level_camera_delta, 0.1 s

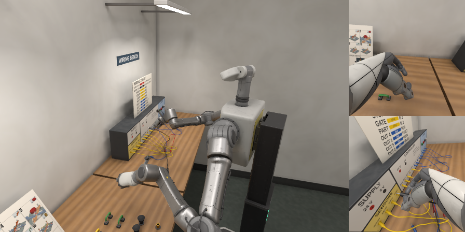R -159 714 1514, -69 72 -9, 5 17 98, 0, tips 18 40 122, 19 61 124, 7 48 68, -11 47 60. L -222 749 929, -5 80 60, 100 0 8, 12, tips 17 -31 122, 18 -71 123, 7 -46 80, -11 -43 71. Base. Camera 932, 1 37 93, 100 -2 0

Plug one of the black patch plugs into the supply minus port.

R462538511498522486500t500511495i502489495m500501501r500499501 L500500500500500500499t500500500i500501500m500500500r500500499 B500500500
